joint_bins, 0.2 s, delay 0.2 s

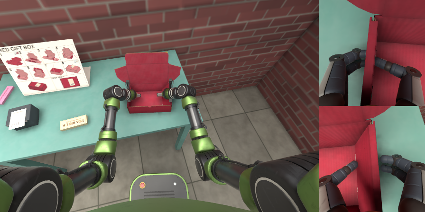R joints -9 10 89 39 -67 81, 639 -81 29, 53 0 -85, 1 -100 0, 47, tips 0 -39 137, 12 25 131, -12 25 131. L joints -1 10 87 35 -70 76, 650 167 15, 53 12 -84, 3 -99 -12, 2, tips 0 11 122, 12 -8 132, -12 -7 131. Torso joints 647. Base. Camera 99 -2 816, 50 -2 -86, -4 -100 0

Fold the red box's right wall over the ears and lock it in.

127 129 127 123 128 128 79 128 128 128 128 126 128 128 126 128 128 128 128 128 128 128 1 128 128 128 128 128 128 128 128 128 128 128 128 128
